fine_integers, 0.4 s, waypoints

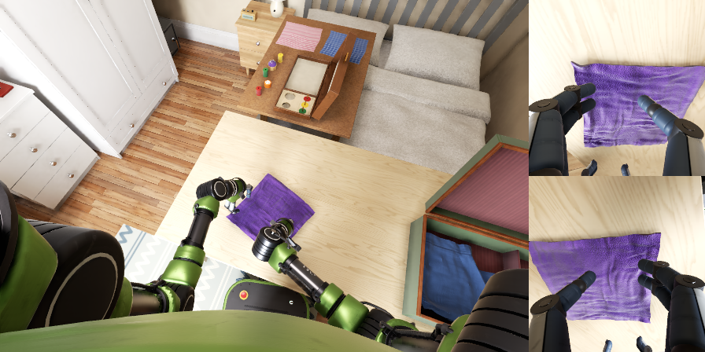R 347 -12 88, 13 1 -99, -82 56 -10, 56, tips 0 -37 146, 12 36 147, -12 36 147. L 460 153 88, 3 -12 -99, 82 -56 9, 56, tips 0 37 145, 12 -36 146, -12 -36 147. Base. Head 8 62. Camera 96 10 1029, 46 7 -88, 14 -99 0
34719,-1243,8777,-14197,26681,-721,5614,0,-3728,14564,1152,3604,14673,-1151,3588,14660,46024,15250,8789,26788,14055,-469,5616,0,3719,14546,1151,-3605,14636,-1152,-3610,14655,0,0,0,1413,10829

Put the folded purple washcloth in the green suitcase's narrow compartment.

40155,-3879,5587,-14556,27450,543,5627,0,-3713,14567,1152,3682,14656,-1151,3686,14651,50279,11266,5639,27734,14645,-670,5631,0,3746,14548,1152,-3626,14633,-1152,-3603,14652,-1,-5,1,1411,10829
